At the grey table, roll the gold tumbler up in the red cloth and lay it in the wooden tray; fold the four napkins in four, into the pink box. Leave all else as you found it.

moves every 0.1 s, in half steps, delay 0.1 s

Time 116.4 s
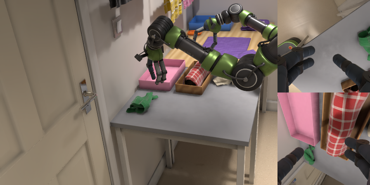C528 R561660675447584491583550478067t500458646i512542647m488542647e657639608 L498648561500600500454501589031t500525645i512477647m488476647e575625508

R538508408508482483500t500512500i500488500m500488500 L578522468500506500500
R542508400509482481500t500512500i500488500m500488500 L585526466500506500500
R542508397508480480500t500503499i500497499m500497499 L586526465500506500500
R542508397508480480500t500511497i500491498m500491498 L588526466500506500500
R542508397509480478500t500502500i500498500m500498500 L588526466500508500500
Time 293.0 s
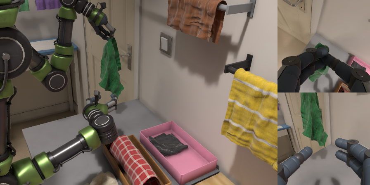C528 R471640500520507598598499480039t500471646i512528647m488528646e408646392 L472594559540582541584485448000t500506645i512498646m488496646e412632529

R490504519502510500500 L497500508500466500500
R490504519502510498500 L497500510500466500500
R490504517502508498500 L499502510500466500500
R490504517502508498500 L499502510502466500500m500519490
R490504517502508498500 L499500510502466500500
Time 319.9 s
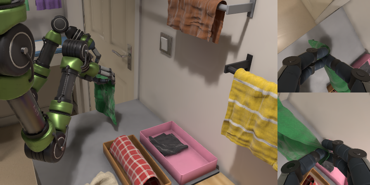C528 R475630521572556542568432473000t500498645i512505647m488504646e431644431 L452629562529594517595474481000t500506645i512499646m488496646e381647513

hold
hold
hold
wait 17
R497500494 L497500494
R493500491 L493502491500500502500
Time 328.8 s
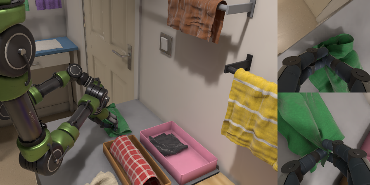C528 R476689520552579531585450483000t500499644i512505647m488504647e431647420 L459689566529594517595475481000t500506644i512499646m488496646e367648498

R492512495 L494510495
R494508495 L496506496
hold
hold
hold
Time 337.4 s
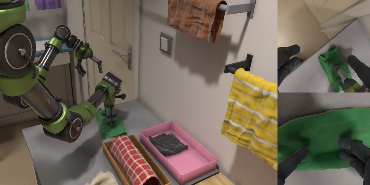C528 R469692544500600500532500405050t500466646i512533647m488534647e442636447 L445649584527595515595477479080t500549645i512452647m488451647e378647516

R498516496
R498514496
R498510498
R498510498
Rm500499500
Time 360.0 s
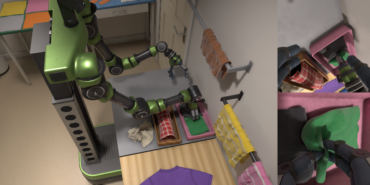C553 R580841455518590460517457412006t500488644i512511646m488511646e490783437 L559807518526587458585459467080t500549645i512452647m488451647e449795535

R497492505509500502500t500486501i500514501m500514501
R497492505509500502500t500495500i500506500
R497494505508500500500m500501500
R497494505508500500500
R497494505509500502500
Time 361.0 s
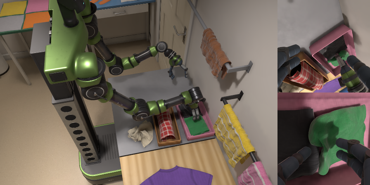C553 R580838458516594471518468407042t500469646i512529647m488529647e490784435 L559807518526587458585459467080t500549645i512452647m488451647e449795535

R498498500502500500500
hold
hold
hold
R498492500502500500500
R497484503504500501500
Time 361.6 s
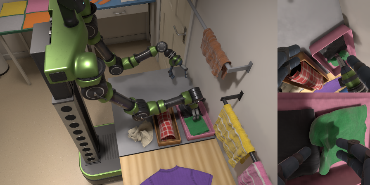C553 R580838458517595472518469407042t500469646i512529647m488529647e490784435 L559807518526587458585459467080t500549645i512452647m488451647e449795535

R496474507506500500500
R494466510508500500500
R494456508508498500500
R491448504510498499500
R490444501510498499500
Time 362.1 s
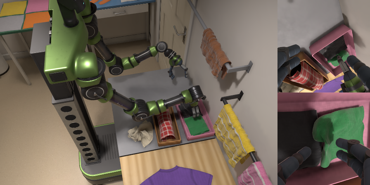C553 R579832460516596477519474405042t500469646i512529647m488529647e490784434 L559807518526587458585459467080t500549645i512452647m488451647e449795535

R489444497512500499500
R488444493510500499500
R487444489510500498500
R484444485510500498500
R483448482508500498500
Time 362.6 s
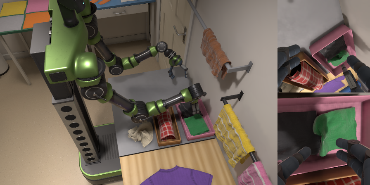C553 R577819459518597485519482403042t500469646i512529647m488529647e489785432 L559807518526587458585459467080t500549645i512452647m488451647e449795535

R485454481506498499500
R487460481504498499500
R490470484504500499500
R491478488
hold
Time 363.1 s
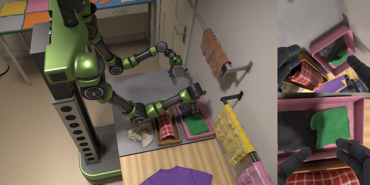C553 R574810455519598490519486403042t500469646i512529647m488529647e488786430 L559807518526587458585459467080t500549645i512452647m488451647e449795535

hold
hold
R498498500500500498500
hold
hold
R498498499 B499500500
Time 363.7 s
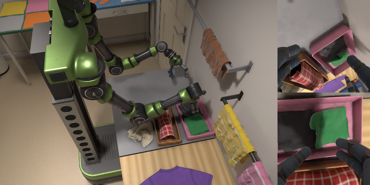C553 R574810455520597490519486403042t500469646i512529647m488529647e487786430 L559807518526587458585459467080t500549645i512452647m488451647e449795535

B492497500
B478491500
B463485501
B453482501
B450481501
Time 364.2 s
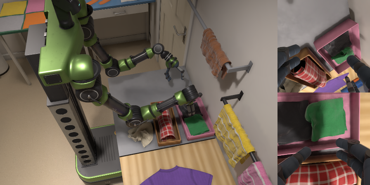C553 R565810449519598489519486403042t500469646i512529647m488529647e480786425 L550808513525587458586459468080t500549645i512452647m488451647e441795530

B453482500
L505504503 B463485500
B478491500
hold
hold
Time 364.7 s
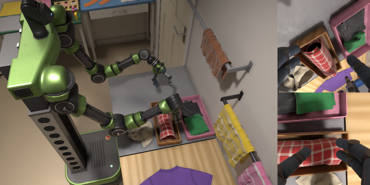C553 R546809437520597490519486403042t500469646i512529647m488529647e461786413 L530807500526587458585459468080t500549645i512452647m488451647e422794518

hold
hold
hold
hold
hold
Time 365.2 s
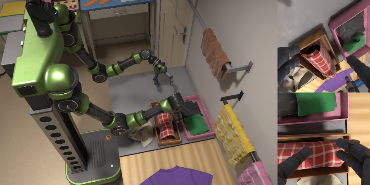C553 R547809438520597490519486403042t500469646i512529647m488529647e461786413 L532807502526587458585459468080t500549645i512452647m488451647e422795518

hold
hold
hold
hold
hold
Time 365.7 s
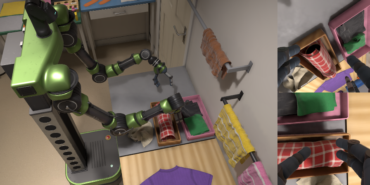C553 R547810438520597490519486403042t500469646i512529647m488529647e461786413 L532807502526587458585459468080t500549645i512452647m488451647e422795518

R493498496502504500500t500505500i500495500m500495500 L495498495502502500500t500493500i500507500m500507500
R490498494504506499500 L492498494506504499500t500488500i500512500m500512500
R483500490508512498500t500502500i500499500m500499500 L489498488509508496500t500488500i500512500m500512500
R476500487512516497500t500507498i500495499m500494499 L486498485511510495500t500488500i500512500m500512500
R469498483514520497500t500501500i500499500m500499500 L481498480515514494500t500488500i500512500m500512500
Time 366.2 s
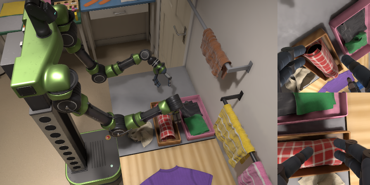C553 R545810437520598492514489402035t500473645i512525647m488525647e459787412 L531807500526588461584459464058t500538645i512463647m488462647e421795517

R462498481516524496500t500507499i500494499m500494499 L475500475517518494500t500488500i500512500m500512500
R459498477516526496500t500499501i500501500m500501500 L472500472519520493500t500496499i500503499m500503499
R457498476516528498500 L474500471519520495500t500488497i500510498m500510498
R457498478516528498500 L474498470519520495500t500498500i500501500m500501500
R457498476516530498500t500498500 L471500468519520495500t500489497i500509498m500509498
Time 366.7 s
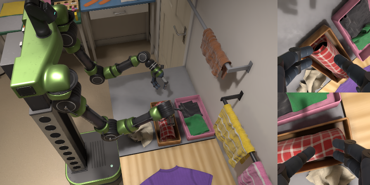C553 R537809433521598499495500400030t500476645i512523646m488523646e449793408 L526807495525592470576462447031t500524644i512475646m488475646e419796515

R455500476514530499500 L469500467520520497500t500503502i500499501m500500501
R452498475514530499500 L468500465520520497500
R453498477512530499500 L466500463518522499500
R452500475510530499500 L466502463518522499500
R450500475508532500500 L465504461517522502500t500501500
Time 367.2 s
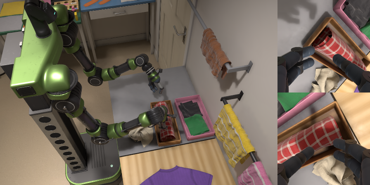C553 R528809427523597505472511405032t500475645i512524646m488524646e435797405 L519808487523595480565470431031t500525646i512476646m488476646e417796513

R449500476508532500500 L465506459517522504500
R449500476506532500500 L463510458516522504500
R448504474504532501500 L463514460516520504500
R448510474505532503500 L465520459514520505500
R448516474503532505500 L465522461514518505500
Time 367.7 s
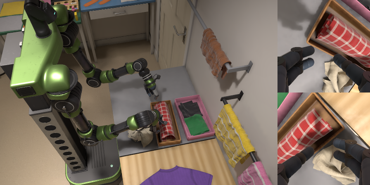C553 R517810421524597504450516415032t500475645i512524646m488524646e420799404 L512810479518598489554481418032t500525646i512476646m488476646e416797510

R449524476504532507500 L467524461514518505500
R450530475504530507500 L468526463514516505500
R451534477504530509500 L468528463512516507500
R453536477504528509500 L468528463510516508500
R458532480504526509500 L471524468510514506500
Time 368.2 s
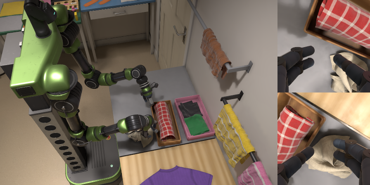C553 R506816416519598503430515430032t500475645i512524646m488524646e406799405 L505816470512599497543492410032t500525646i512476646m488476646e414797507

R463528483504522507500 L477520473507512504500
R472522487501516506500 L480516478505508505500
R479516491501512504500 L486512485503506503500
L492506492
R494504500500504502500
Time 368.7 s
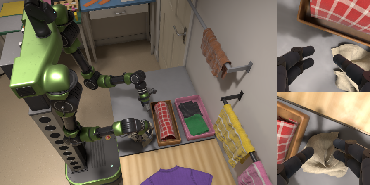C553 R499822412514599503420513441032t500475645i512524646m488524646e397798405 L501820465509600501536498407032t500525646i512476646m488476646e413797506

hold
hold
hold
R497500503500498500500t500503500i500497500m500497500 L497500497498498500500t500497500i500503500m500503500
R497504505499498502500t500506498i500496499m500496499 L496500493496496499500t500493498i500505499m500505499
R498510507499496504500t500503500i500498500m500497500 L495502487493492498500t500497500i500503500m500502500
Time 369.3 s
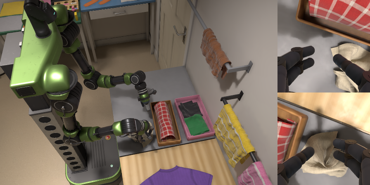C553 R499822412513599503420513441030t500476645i512523646m488523646e396798405 L500821464509600501536498407030t500524646i512477646m488477646e413797506

R498514509499496504500t500507498i500495499m500495499 L494502483491488496500t500492498i500506499m500506499
R497518511497494505500t500514495i500489497m500489497 L492506477487484497500t500501501i500500501m500499501
R495522514498494507500t500502500i500499500m500498500 L491508473484482496500
R495524514498494507500t500494502i500503501m500504501 L490512469483482496500t500504501
R497526513498494507500i500506502 L492514469482480494500m500499500
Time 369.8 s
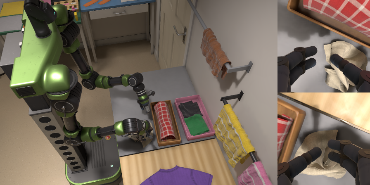C553 R499826415509600502422508438012t500486643i512516645m488515645e397798405 L499822459511599493546489412023t500521645i512480647m488480647e409798506

R499526511498496507500t500494502 L492518469482480494500i500499500
R498528509500496506500 L493522471482480494500
R497528505500498506500 L493528471483482496500
R497528503499498504500 L494532475483482496500
R499528502499500504500 L495536479484484496500
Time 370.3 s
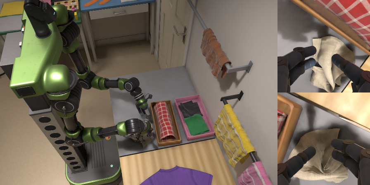C553 R498833416504600501423503436026t500478645i512521646m488521646e399799404 L498827452516597482557476422026t500522645i512479647m488479647e403799508

R499528502499500504500 L496540483486486495500
R499530502 L499544488490488494500
R498528500499500502500 L500544492493492496500
R498526500 L501540496495494495500
R498522500500500502500 L500534498
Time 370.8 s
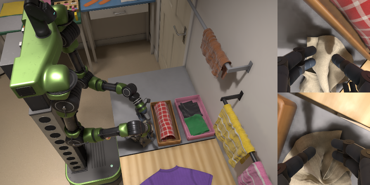C553 R498839417501600500423500436026t500478645i512521646m488521646e399799404 L499836449521595476564468430026t500522645i512479647m488479647e397799510

R498516500 L500526500
R498512500 L500518500
hold
hold
L498500500
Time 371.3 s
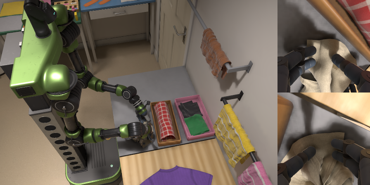C553 R498843417500600500423500436026t500478645i512521646m488521646e399799404 L499841449523594475564466431026t500522645i512479647m488479647e396800510

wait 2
R498502499 L498502500
R495510497 L500508498
R493516496 L500510498
R493516498
R495514497 L498502500
R496510499 L498500500
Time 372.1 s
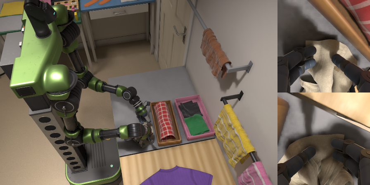C553 R498845416500600500423500436026t500478645i512521646m488521646e398799404 L499843448523594475564466431026t500522645i512479647m488479647e397800510

R498506500
R498506500 L498500500
L500502498
R498504500i500500501m500500501
hold
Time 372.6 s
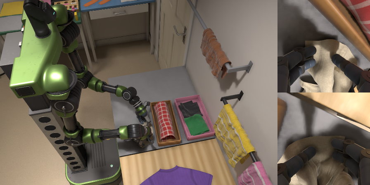C553 R497846416501600500423501436026t500478645i512521646m488521646e398798404 L499843448523594475564466431026t500522645i512479647m488479647e397799510

L498500500
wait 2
R498504500 L499500504500502500500
L498502509502506500500
L498504515504510501500
R498502500i500501500 L497504521507514504500
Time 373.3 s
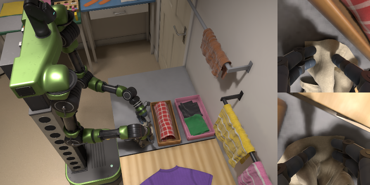C553 R497846416500600500423500436026t500478645i512521647m488521647e398799404 L499844449523594475563466430026t500522645i512479647m488479647e397800510

L498504523508518506500
R498504500 L497504521510518508500
L496506516513518509500
L497504513515516509500
L499504511515514511500
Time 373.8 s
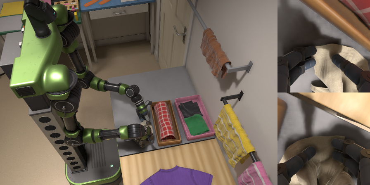C553 R497846416500600500423500436026t500478645i512521646m488521647e398799404 L498845453515597479555474421025t500522645i512480647m488480646e400799510

Ri500501501 L498504509515512511500
L498504509517512510500
L498504507519510510500i500498500m500498501
R498502500 L497504505519508510500
L496504501517506508500m500497501
